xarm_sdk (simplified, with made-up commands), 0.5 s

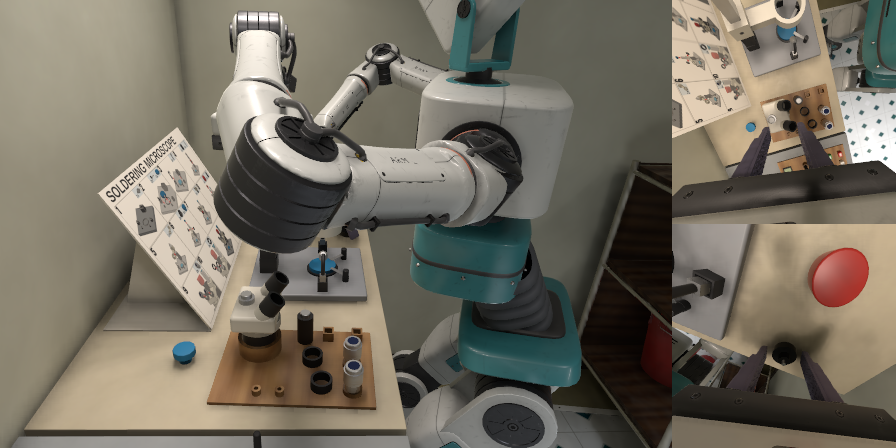R 339 -209 18, -29 -24 -93, 64 -77 -1, 62. L 330 260 238, 0 0 -100, -98 -18 0, 50. Base. Camera 50 805 535, 27 -86 -43, -95 -32 3
right.set_servo_cartesian([339.0, -209.1, 17.9, -179.4, 22.1, 40.1])
right.set_gripper_position(409)
left.set_servo_cartesian([330.4, 260.0, 238.1, -180.0, -0.1, -79.6])
left.set_gripper_position(331)
base.move(0.0, 0.0, 0.0)

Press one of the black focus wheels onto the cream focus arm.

right.set_servo_cartesian([339.0, -209.1, 18.4, -179.5, 22.1, 40.1])
right.set_gripper_position(19)
left.set_servo_cartesian([330.3, 259.8, 237.8, -180.0, -0.1, -79.6])
